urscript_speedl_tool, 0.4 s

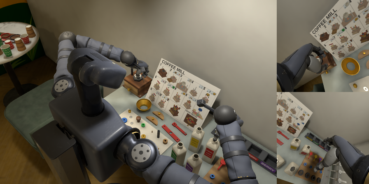R 344 799 590, 0 100 0, 70 0 71, 96, tips 15 -12 123, 21 106 124, 4 106 125, -13 107 122, -28 104 102. L 8 909 1069, -5 100 7, -72 2 -70, 26, tips 15 -26 124, 23 -67 125, 6 -67 125, -10 -40 66, -21 -39 59. Base. Camera 1939, -1 70 72, 100 1 0

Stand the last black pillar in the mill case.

speedl(in_tool([0.000, 0.000, 0.000, 0.00, 0.00, 0.00]), a=5) # right
rq_move(0) # right
set_thumb([0.000, 0.000, 0.000]) # right
set_index([0.000, 0.000, 0.000]) # right
set_middle([0.000, 0.000, 0.000]) # right
set_ring([0.000, 0.000, 0.000]) # right
set_little([0.000, 0.000, 0.000]) # right
speedl(in_tool([0.209, 0.094, 0.037, 0.06, -0.06, 0.59]), a=5) # left
rq_move(186) # left
set_thumb([0.000, 0.000, 0.000]) # left
set_index([0.000, 0.000, 0.000]) # left
set_middle([0.000, 0.000, 0.000]) # left
set_ring([0.000, 0.000, 0.000]) # left
set_little([0.000, 0.000, 0.000]) # left
set_base([0.000, 0.000, 0.000])
